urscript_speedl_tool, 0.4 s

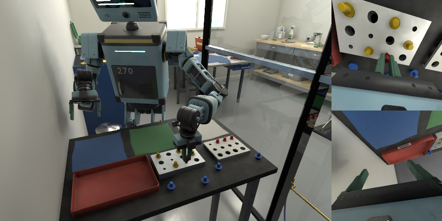R -387 430 807, 11 75 -66, 98 1 17, 110. L 83 570 668, 0 100 1, 93 0 36, 12. Base. Camera 629, -1 45 89, 100 2 0

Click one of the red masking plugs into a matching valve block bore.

speedl(in_tool([0.000, 0.000, 0.000, 0.00, 0.00, 0.00]), a=5) # right
rq_move(0) # right
speedl(in_tool([0.001, -0.001, 0.016, 0.00, 0.00, 0.00]), a=5) # left
rq_move(236) # left
set_base([0.000, 0.000, 0.000])
